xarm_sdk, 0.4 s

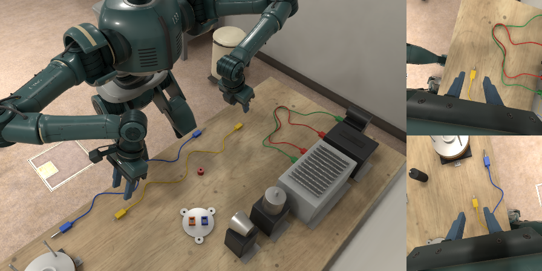R 377 -364 895, 1 -35 -94, -100 1 -1, 42. L 377 115 895, 0 37 -93, 100 2 1, 42. Base. Camera 851 -545 1653, -46 47 -75, 70 72 2
right.set_servo_cartesian([377.2, -363.5, 894.6, -179.2, -20.4, -90.6])
right.set_gripper_position(323)
left.set_servo_cartesian([377.2, 115.1, 895.2, 179.7, -21.5, 91.5])
left.set_gripper_position(323)
base.move(0.0, 0.0, 0.0)

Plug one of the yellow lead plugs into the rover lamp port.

right.set_servo_cartesian([377.2, -363.1, 894.9, -179.2, -20.5, -90.6])
left.set_servo_cartesian([377.3, 115.4, 895.2, 179.7, -21.4, 91.5])
base.move(0.0, -14.7, 0.0)
